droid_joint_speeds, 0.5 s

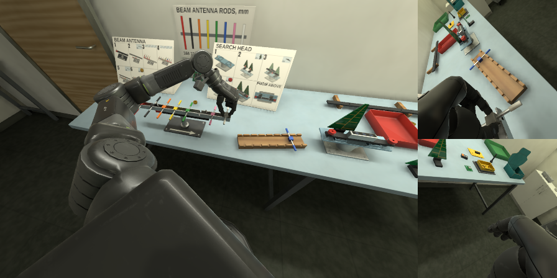R joints 64 124 -51 127 -89 61 -144, 278 -502 255, 1 1 -100, 92 -38 0, 96, tips 15 -12 123, 21 106 124, 4 106 125, -13 107 122, -28 104 102. L joints 49 71 -37 103 101 -72 -35, 433 328 137, 0 0 -100, -52 86 0, 6, tips 15 -32 124, 16 -60 125, 7 -45 63, -10 -42 56, -22 -42 51. Torso joints 297. Base. Head 45 50. Camera 62 54 541, 42 45 -79, 70 -71 -3

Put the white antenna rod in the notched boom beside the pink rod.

[0.00, 0.00, 0.00, 0.00, 0.00, 0.00, 0.00, 0.00, 0.000, 0.000, 0.000, 0.000, 0.000, 0.000, 0.000, 0.000, 0.000, 0.000, 0.000, 0.000, 0.000, 0.000, 0.000, -0.05, 0.00, -0.01, 0.00, -0.02, 0.05, -0.03, 1.00, 0.000, 0.000, 0.000, 0.000, 0.000, 0.000, 0.000, 0.000, 0.000, 0.000, 0.000, 0.000, 0.000, 0.000, 0.000, 0.000, 0.000, 0.000, 0.000, 0.00, 0.00]
